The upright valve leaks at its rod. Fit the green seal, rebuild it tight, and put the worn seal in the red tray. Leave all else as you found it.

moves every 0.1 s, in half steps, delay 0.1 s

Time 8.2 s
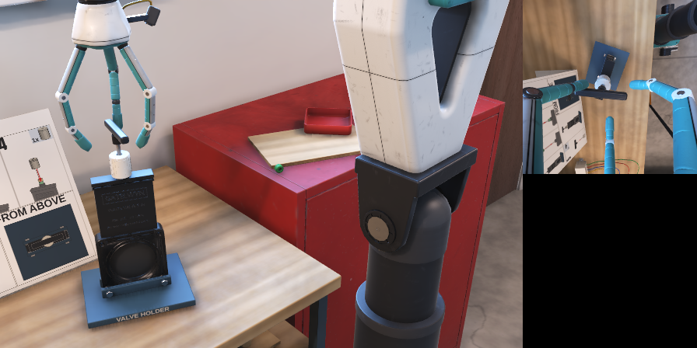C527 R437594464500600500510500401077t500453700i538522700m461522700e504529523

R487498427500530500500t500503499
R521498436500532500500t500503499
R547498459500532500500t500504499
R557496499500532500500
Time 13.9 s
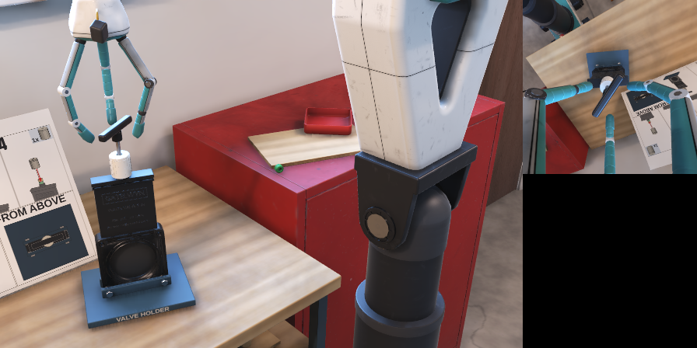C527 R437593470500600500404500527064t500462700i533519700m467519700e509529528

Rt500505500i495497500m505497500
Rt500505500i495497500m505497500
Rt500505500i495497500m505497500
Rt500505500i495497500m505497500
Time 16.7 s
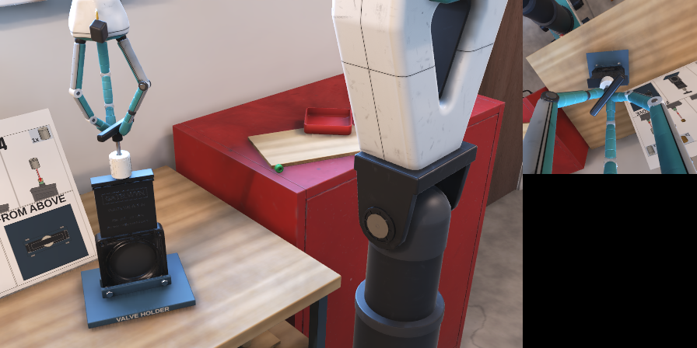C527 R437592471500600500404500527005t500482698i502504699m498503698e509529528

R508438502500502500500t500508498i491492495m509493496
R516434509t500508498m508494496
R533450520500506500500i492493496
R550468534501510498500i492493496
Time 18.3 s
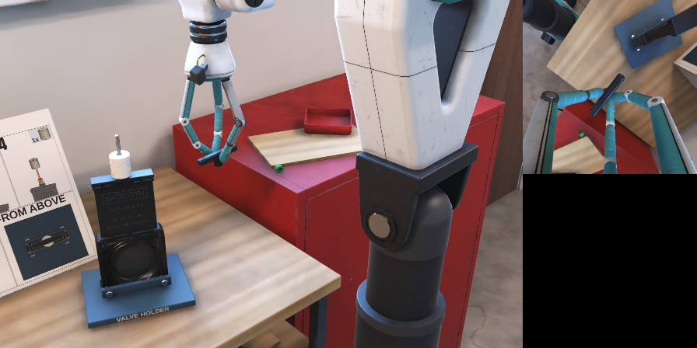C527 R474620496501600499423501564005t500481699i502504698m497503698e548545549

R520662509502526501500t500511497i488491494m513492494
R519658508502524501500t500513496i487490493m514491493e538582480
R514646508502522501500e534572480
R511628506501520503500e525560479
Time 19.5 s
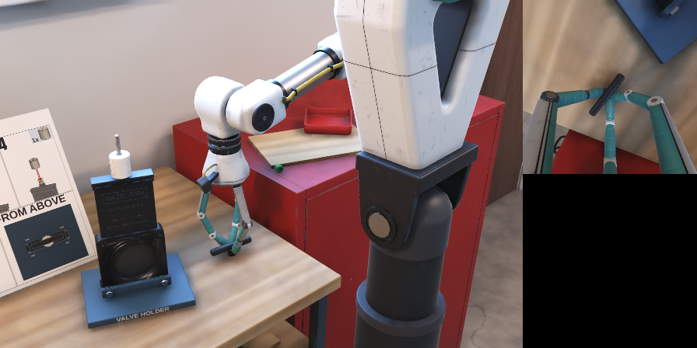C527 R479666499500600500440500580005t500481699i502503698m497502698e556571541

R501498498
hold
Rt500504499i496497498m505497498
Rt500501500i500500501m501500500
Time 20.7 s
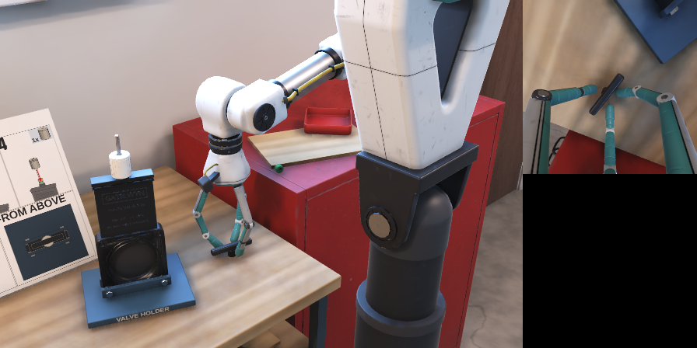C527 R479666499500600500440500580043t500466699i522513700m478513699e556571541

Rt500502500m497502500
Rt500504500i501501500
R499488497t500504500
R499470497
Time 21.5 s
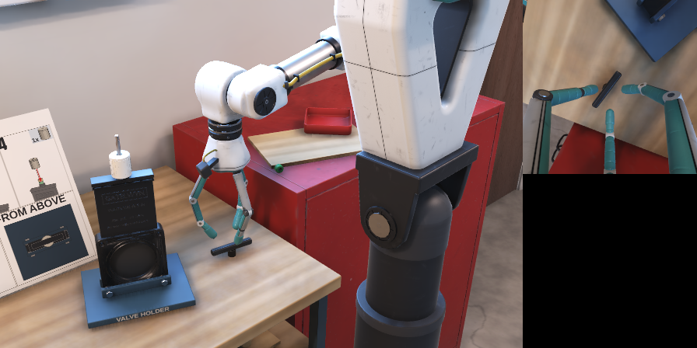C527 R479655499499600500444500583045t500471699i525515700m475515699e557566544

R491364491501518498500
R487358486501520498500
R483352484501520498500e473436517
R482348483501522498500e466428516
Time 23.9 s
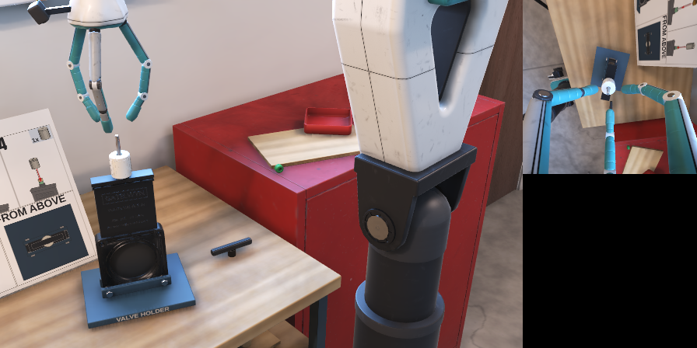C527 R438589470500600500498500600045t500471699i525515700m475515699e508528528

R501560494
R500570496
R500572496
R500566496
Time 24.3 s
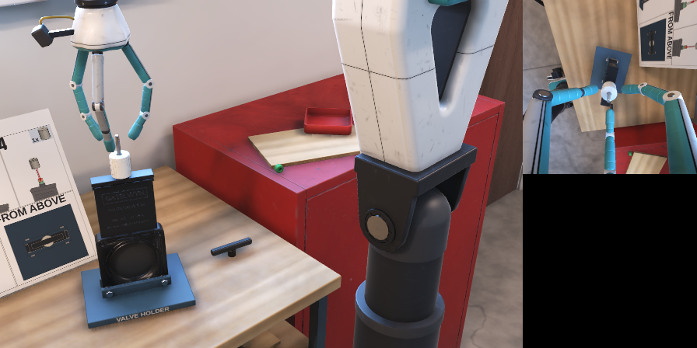C527 R438598470500600500498500600045t500471699i525515700m475515699e509532527

R502554496
R501542498
R499526497
hold
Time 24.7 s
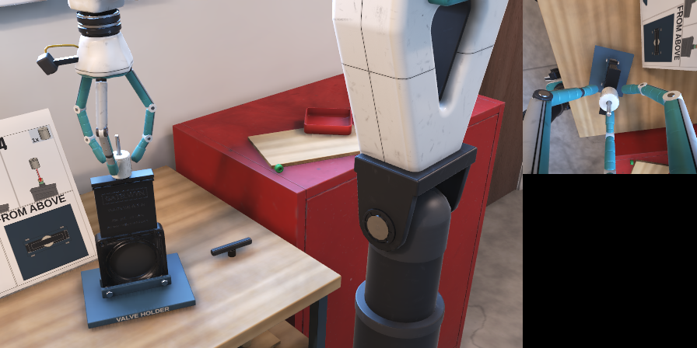C527 R438608470500600500498500600045t500471699i525515700m475515699e509538527

hold
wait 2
Rt500505500i496497500m504497500
hold
Rt500505500i496497500m504498500
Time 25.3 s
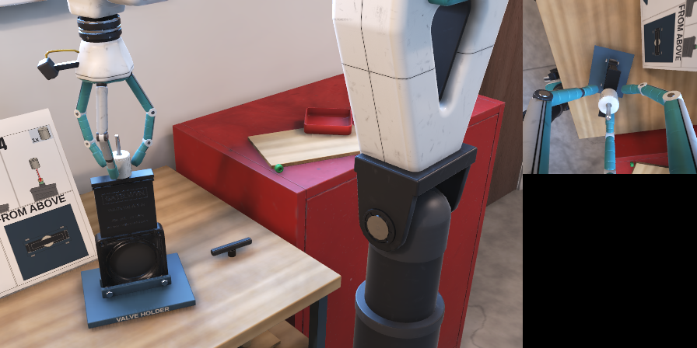C527 R438608469500600500498500600039t500474699i522513700m477513699e509539527

Rt500505500i495497500m501500500
Rt500505500
Rt500505500i495497500
Rt500499500i495497500
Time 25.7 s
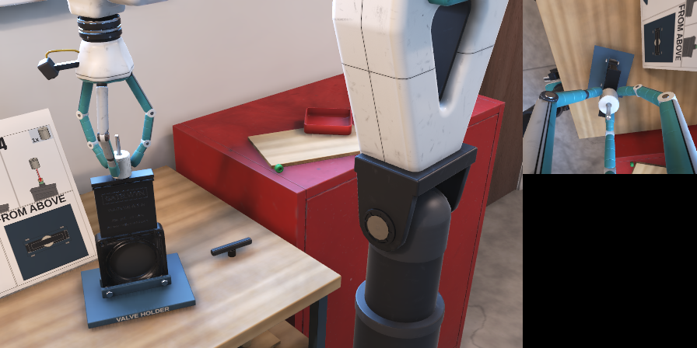C527 R438608469500600500498500600030t500480700i517510700m478513700e509539527

Rt500499500i495497500
Rt500502499i498499499m502499499
Rt500510497i490495496m510494497
R502498496t500513496i486492494m515492495
Rt500513496i484491494m516490495
Rt500513496i483490493m517490494
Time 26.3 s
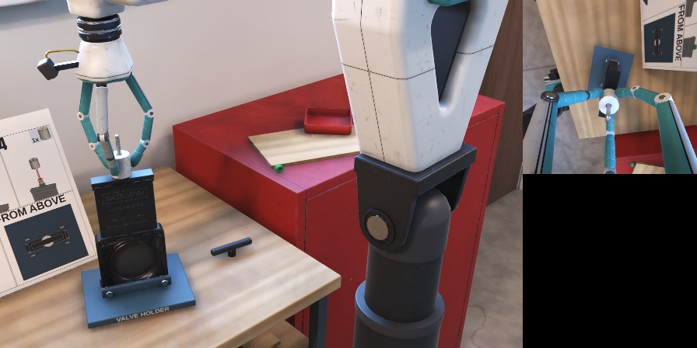C527 R437608469500600500498500600025t500482699i513507699m479512699e509539527

Rt500514496i482490493m518489494
R502498496500486500500t500516495i480489492m521488493
R502498496500462500500t500518494i478487490m523487491
R503496495500434500500t500518494i477486490m525486491
R503496495500414500500e496488498
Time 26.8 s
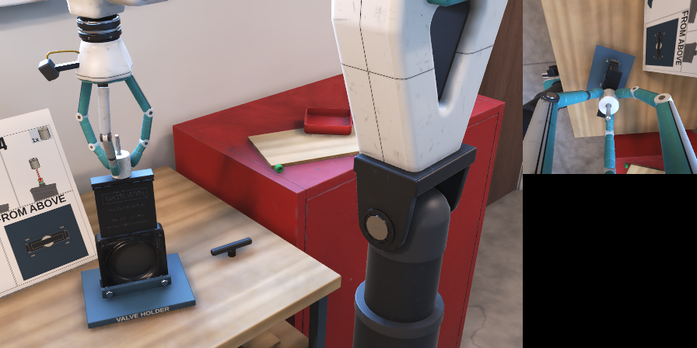C527 R437608469500600500487500599025t500482699i512509699m478511699e509539527

R503496495500406500500i479484490m527490491
R503496495502406501500i480481490m529493491
R505496496502410501500i483477490m531497491
R504496497502414501500m533500491
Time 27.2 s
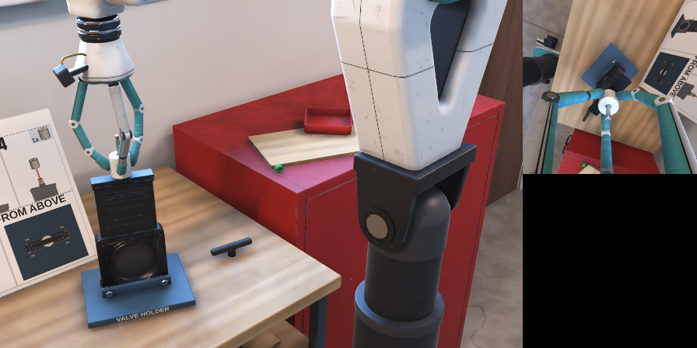C527 R438608468500600500442500581025t500484698i510511699m475505699e509537527

R503498499501430498500i484477490m535502491
R503498499500454500500i482480490m535502490
Ri477487490m531495490
Ri472496490m523487491
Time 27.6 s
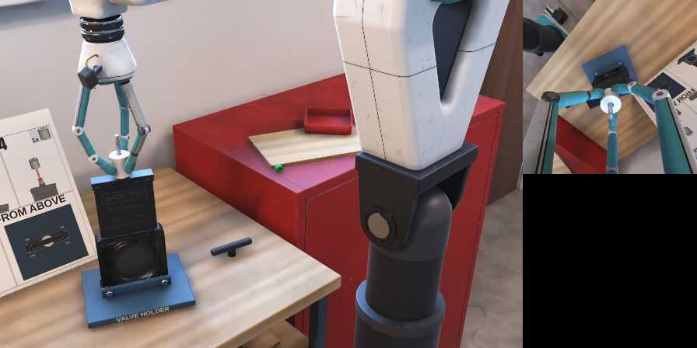C527 R439608469500600500417500556024t500484698i517499699m485517699e509536527

Ri470499490m519483492
Ri470500490m519482492
R495496497500492500500t500515495i473502491m519482491
R496496498500458500500t500513496i476505493m518483492e501488503
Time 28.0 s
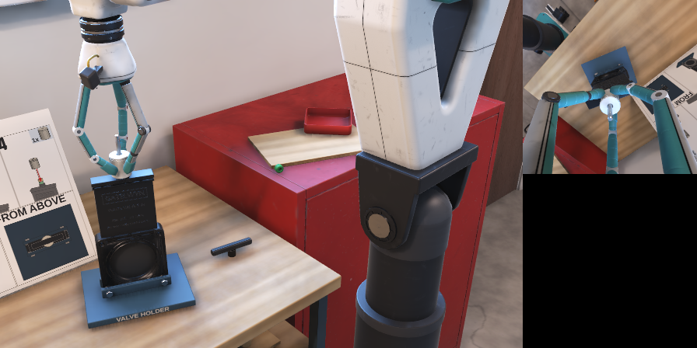C527 R439608468500600500415500553023t500484698i514499698m481516699e509536527

R498496499500418500500t500512497i478506494m517484493
R501496498502386501500t500510497i479507494m517485493
R502496501502372501500t500510497i480505494m519488493
R503498504502366501500t500509498i482504495m521490494
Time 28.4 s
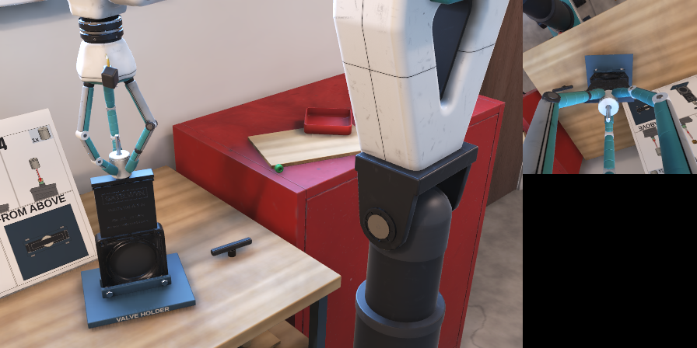C527 R439608468500600500400500504024t500484698i511505698m475511699e509534527

R502498505500366500500t500508498i483502495m522492494e505484507
R500498504500364500500i484502495m522493494
R498498504500366500500
R496496503499364502500t500507498i483500495m522494494
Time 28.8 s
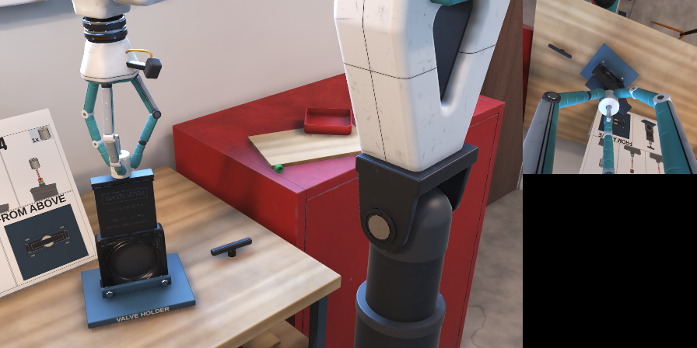C527 R440608469500600500424500435025t500484699i512507699m476511699e509532528

R497496501499364502500i483499494m522495494
R496498500499364502500
R496498500500364500500e500488500
R495498497500364500500
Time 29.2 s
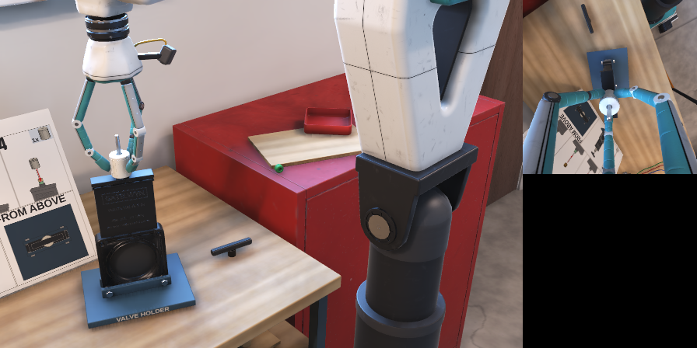C527 R440608470500600500479500402025t500484699i512507699m476511699e510532529

R496496495500364500500t500506498i483499495m522496494
R496498495499364502500
R496498495499364502500
R497498494500364500500
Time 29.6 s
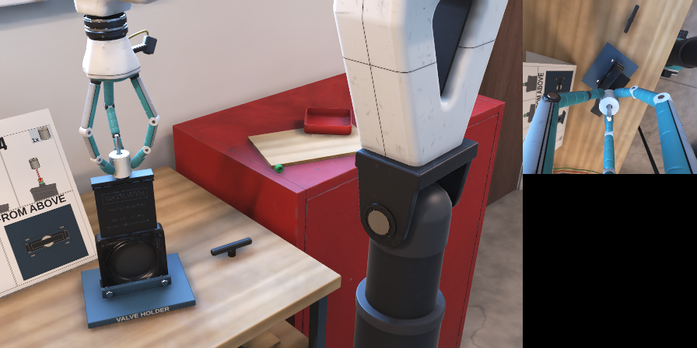C527 R440608471500600500559500419025t500484698i513506699m477512699e510530529

R498498492500364500500e496488498
R496498491500364500500i483499495m523496494
R498498492500364500500
R498498490500364500500
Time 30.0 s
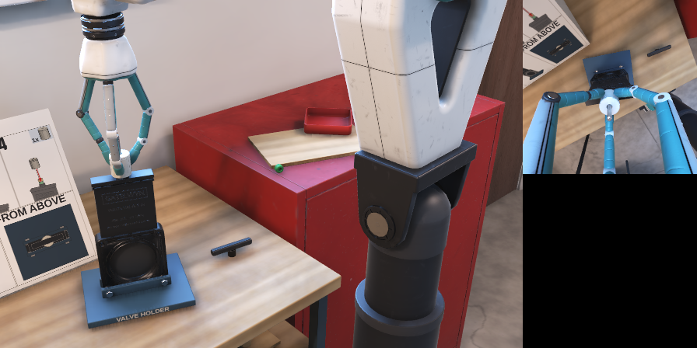C527 R438608471500600500598500481025t500484698i513506699m478513699e509528528

R500498491500370500500
R502498492500406500500
R503498495500446500500
R505498496
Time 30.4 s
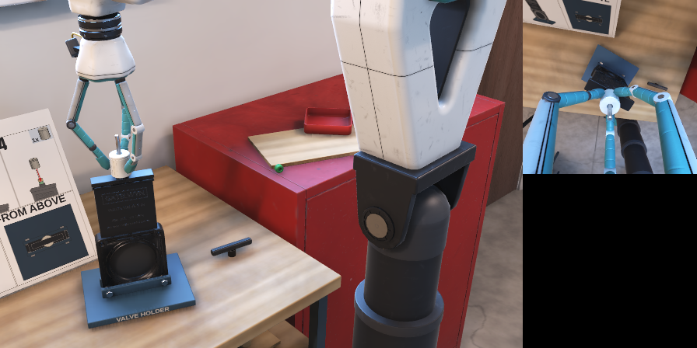C527 R438608471500600500593500537025t500484698i514506699m478513699e509528528

hold
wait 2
Rt500503499i491500497m510497497
Rt500499500i500500501m500500501
Ri501501500m499501500
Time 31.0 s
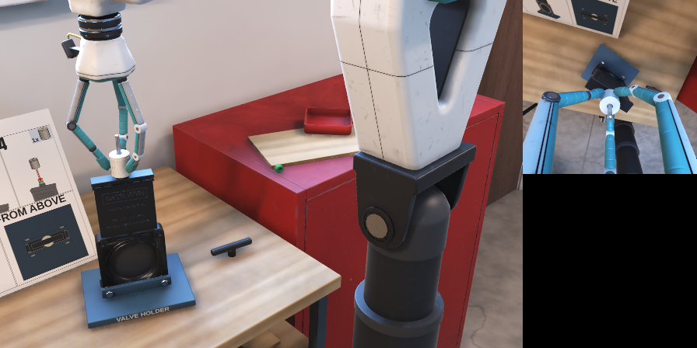C527 R438608471500600500592500540026t500483699i514505699m478513699e509528528

Rt500499500i501502500m499501500
Rt500499500m498502500
Rt500498500i501502500m497502500
Rt500493500i508506500m495503500
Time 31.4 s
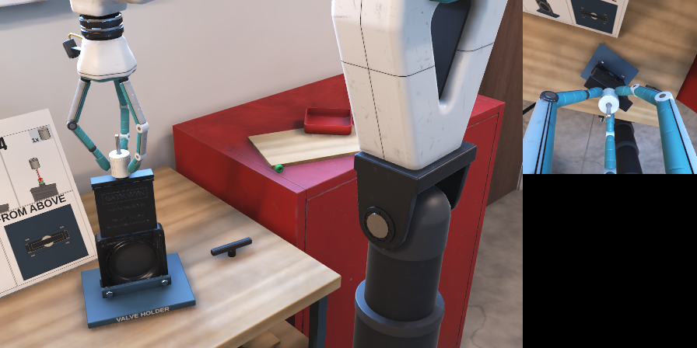C527 R438608471500600500592500540032t500480699i517507700m475515700e509528528

Rt500492500i507506500m498501500
Rt500495500m500499500
Ri501502500m503498500
R500498496500524500500m503498500
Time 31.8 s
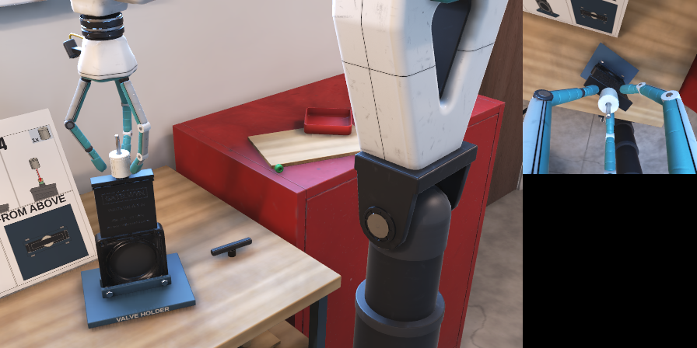C527 R438608471500600500592500540043t500472699i524513700m474515700e509528528

R500498496500568500500e500500500
R501498494500608500500
R501498494500634500500
R502500492500642500500e500504500
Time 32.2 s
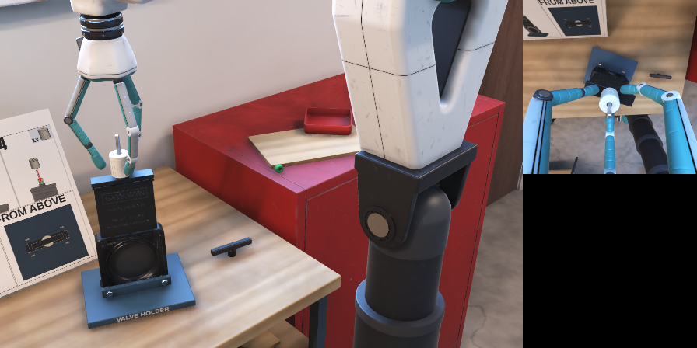C527 R438608470500600500600500503042t500472699i523513700m476514700e509528528

R501498494500646500500e500504500
R503498495500646500500
R502498496500646500500
R502500496500646500500
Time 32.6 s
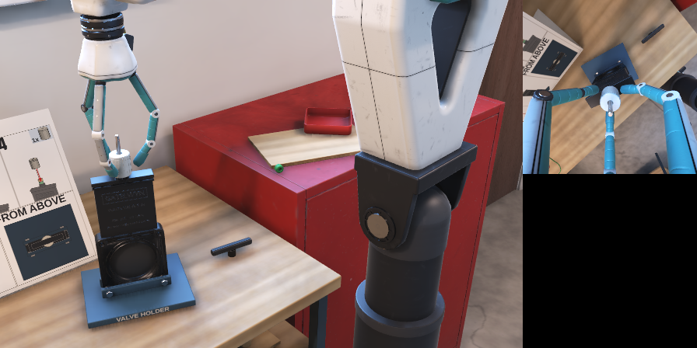C527 R439608470500600500571500430042t500472699i523513700m476514700e509529528

R500500496500646500500e500506500
R499498497500646500500
R499498497500646500500
R499498497500646500500
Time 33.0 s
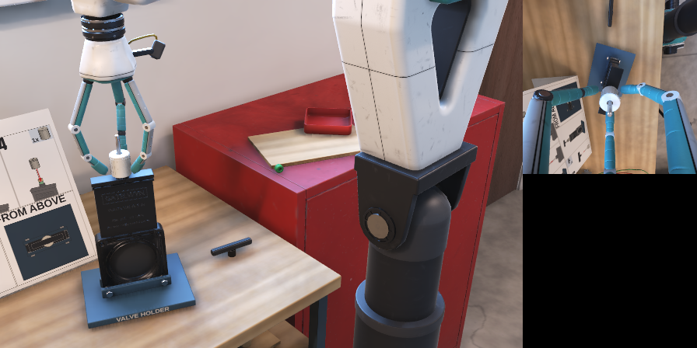C527 R439608470500600500487500401042t500472699i523513700m476514700e509530528

R499498497498646499500e502508501
R499498497500646500500
R500498496500646500500
R502498496500646500500
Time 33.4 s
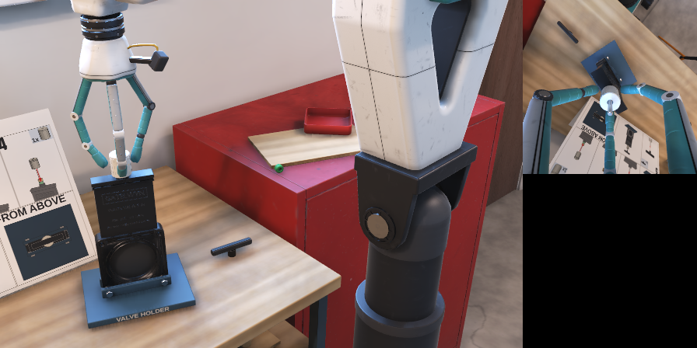C527 R439608470500600500425500433042t500472699i523513700m476514700e509531528

R502498496500646500500e502510501
R501498498500646500500
R499498497500646500500
R499500497500646500500
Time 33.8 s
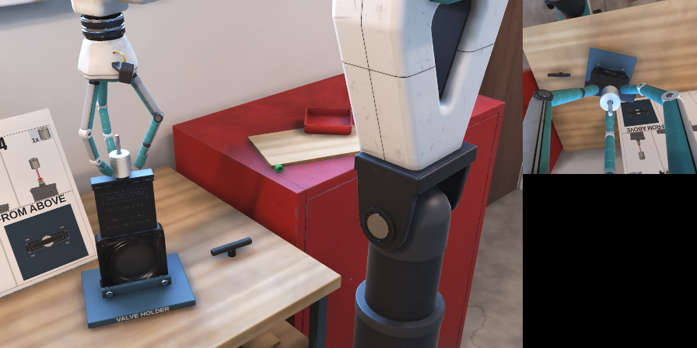C527 R439608470500600500402500519042t500472699i523513700m476514700e510534528

R500500496500646500500e499514497
R500500496500646500500
R499498497500646500500
R499498497500622500500
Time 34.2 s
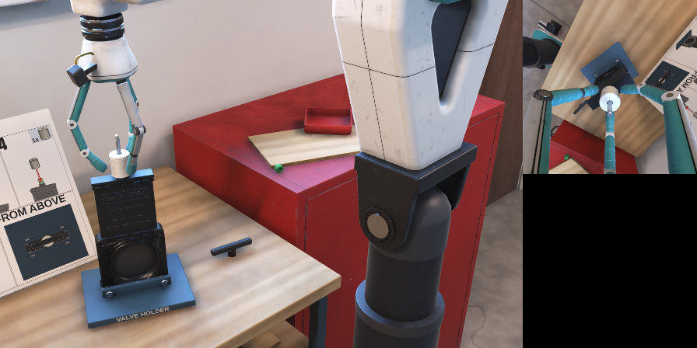C527 R439608470500600500447500585042t500472699i523513700m476514700e510536528

R501498498500578500500e502504501
hold
R502498496500512500500
R500498496
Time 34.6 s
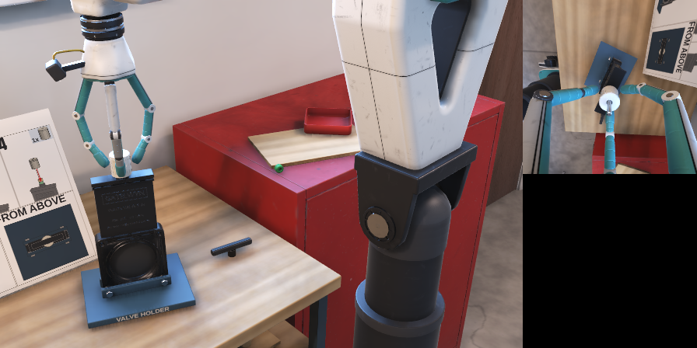C527 R439608470500600500478500597042t500472699i523513700m476514700e510537528

hold
Rt500502501i497498500m503498500
Rt500504501i495497500m505497500
Rt500505500
Rt500506500i495497500m505497500
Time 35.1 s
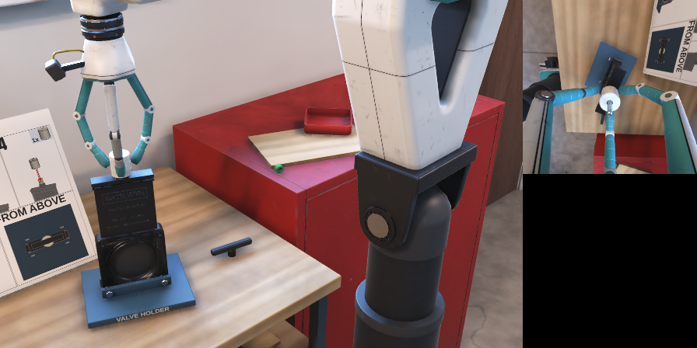C527 R439608470500600500478500598036t500474700i521512700m479512700e510537528

Rt500506500i495497500m504497500
Rt500505500i499500500m505497500
Rt500504498i495497498m505497498
Rt500508497i488493496m511494496
Rt500509497i487492495m512493495
Ri488493496
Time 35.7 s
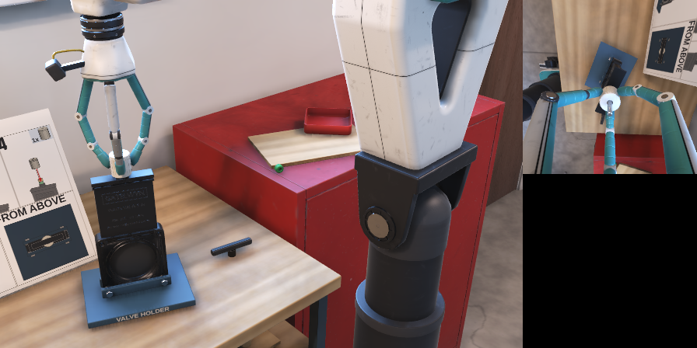C527 R439608470500600500478500598026t500480699i517509700m483510700e510537528

R499498497500494500500m511494496
R499498497500456500500
R499498497500412500500
R502498496500376500500
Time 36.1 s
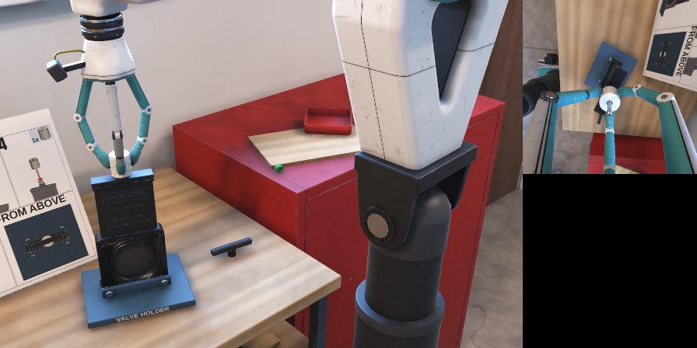C527 R439608470500600500460500592026t500480699i516510700m483509699e510536528

R502498496500360500500
R501498498500354500500e499484502
R501498498500354500500
R501498498500354500500
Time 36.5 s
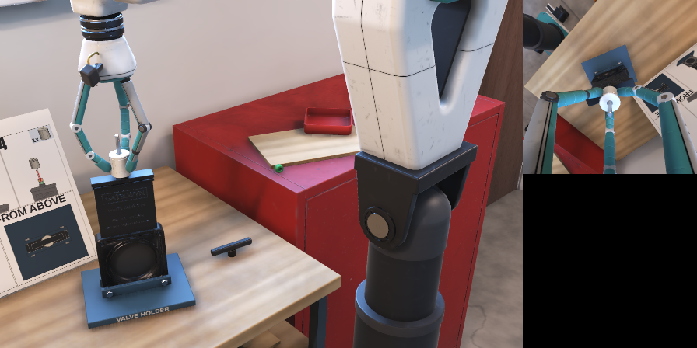C527 R439608470500600500407500536026t500480699i517510700m483509699e510534528

R499498497500354500500i488492495m513495496
R499498497500354500500t500509497e501484503
R499498497500354500500i488491495
R499498497500354500500i487491495m514494495
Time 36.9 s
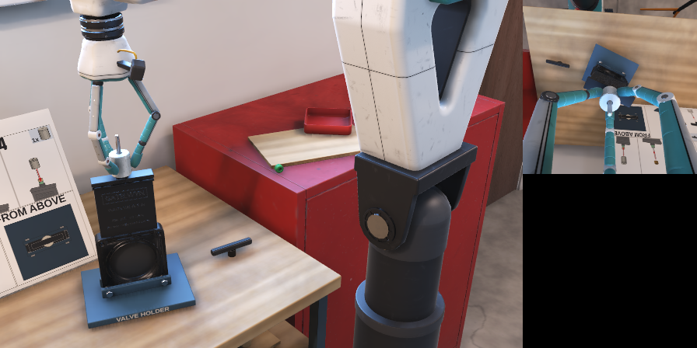C527 R439608470500600500410500457026t500481699i517510699m483510699e509532528

R499498497500354500500m514493495
R499498497500354500500t500510497i486491495
R502498496500354500500e500490500
R502498496500354500500i485491495
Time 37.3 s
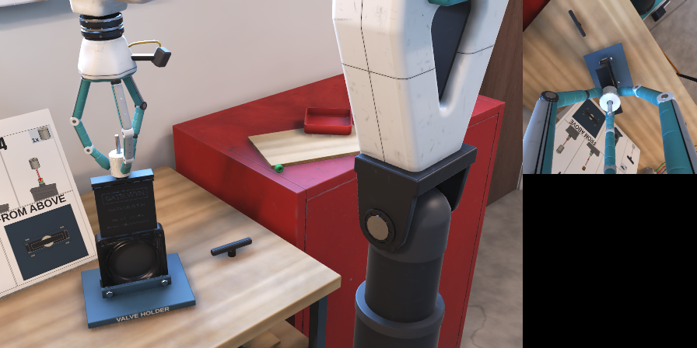C527 R439608470500600500470500405026t500481699i517510699m483510699e509531528

R500498496500352500500m515493495
R499498497500352500500
R499498497499354502500e503488504
R499498497499354502500t500511497m516492495
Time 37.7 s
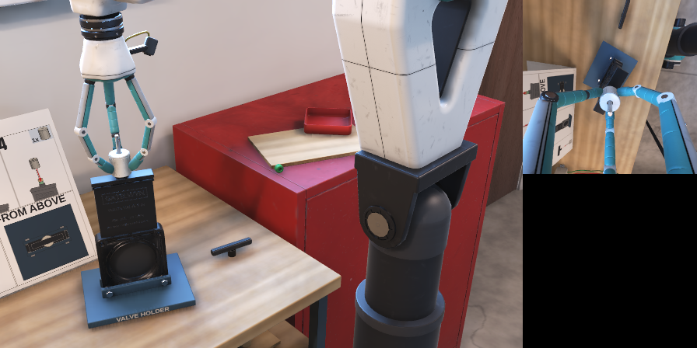C527 R439608470500600500549500413026t500481699i517510699m483510699e509530528

R501498498500354500500i484490494
R500498496502354501500m516492494
R500498496502354501500
R500498496500354500500
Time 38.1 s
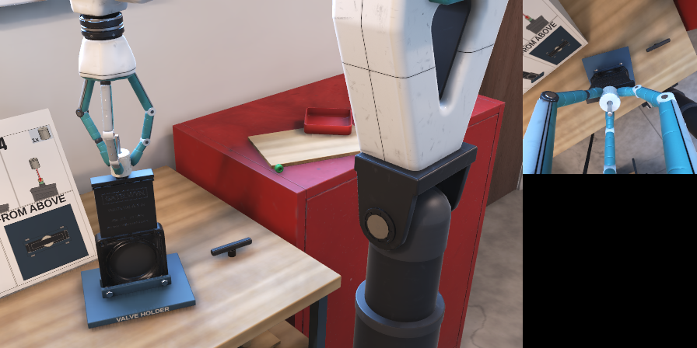C527 R439608470500600500594500466026t500481699i517510699m483510699e509528528

R501498498500360500500e500494500
R499498497500398500500
hold
R501498498500478500500
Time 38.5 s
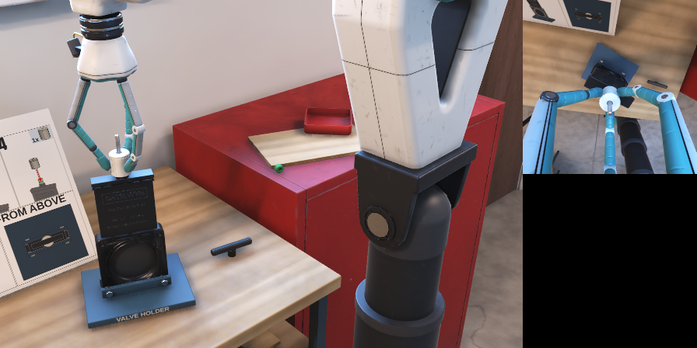C527 R439607470500600500593500537026t500481699i517510699m483510699e509527528

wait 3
Rt500506498i492495497m509496497
Rt500501500i500500501m500500501
Rt500499500i501500500m499501500
R500498496t500499500i501501500m499501500
Rt500498499i502501499m499501499
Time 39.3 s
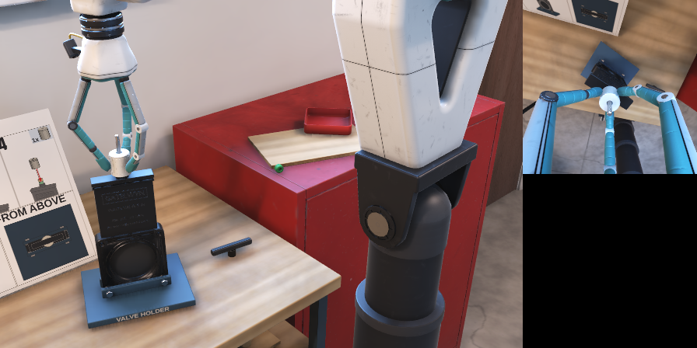C527 R439607470500600500592500540030t500479699i518511700m481511700e509527528

Rt500498500i502501500m498501500
Rt500497500i503502500m497502500
Ri503502500
Rt500498500
hold
R499498497500524500500
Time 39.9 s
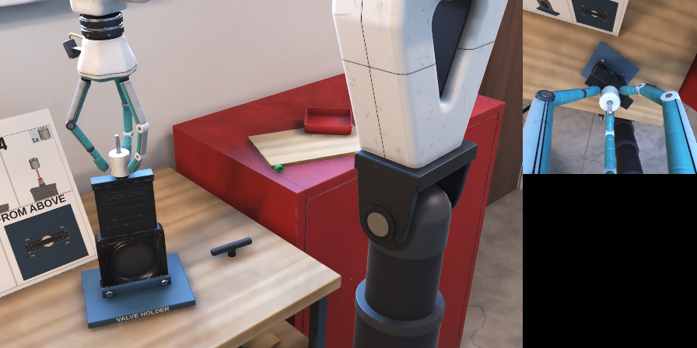C527 R439607470500600500592500540037t500475699i522513699m478513699e509527528

R499498497500568500500
R501498498500608500500e500506500
R502498496500634500500
R502498496500642500500
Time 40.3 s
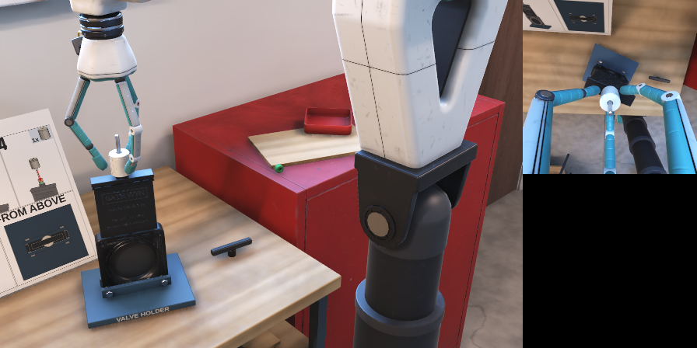C527 R439607470500600500600500503038t500475699i522513699m478513699e509528528

R500500496500646500500e500506500
R499500497500646500500
R499498497501646498500
R500498496501646498500
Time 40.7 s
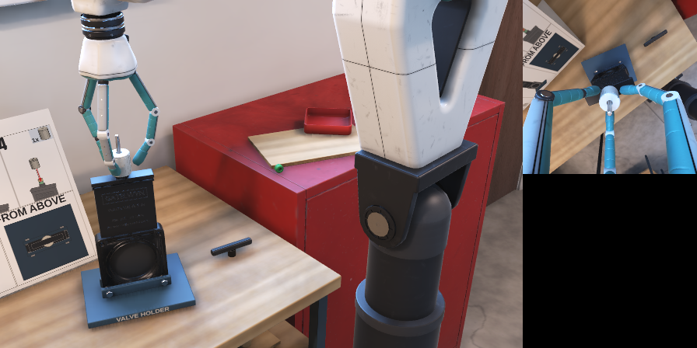C527 R439607470500600499571500430038t500475699i522513699m478513699e509529528

R500498496501646498500e500502500
R500498496500646500500
R501498498500646500500
R501498498500646500500
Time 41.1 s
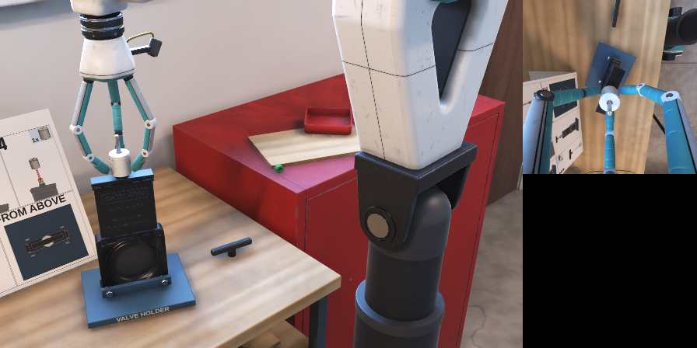C527 R439607470500600500497500400038t500475699i522513699m478513699e509530528

R501498498501646498500
R499498497501646498500e497506496
R500498496500646500500
R500498496500646500500
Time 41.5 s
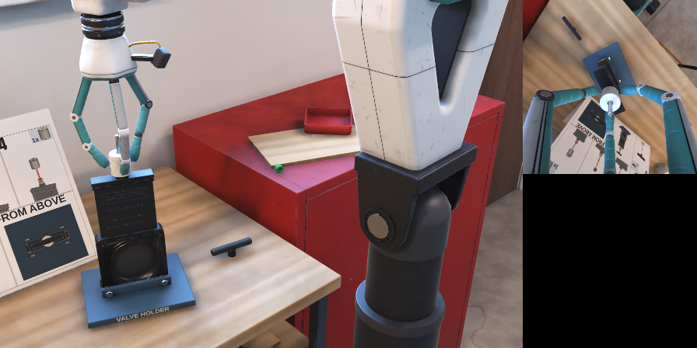C527 R439607470500600500425500433038t500474699i522513699m478513699e509531528

R500500496500646500500
R499498497500646500500e500508500
R499498497500646500500
R501498498500646500500
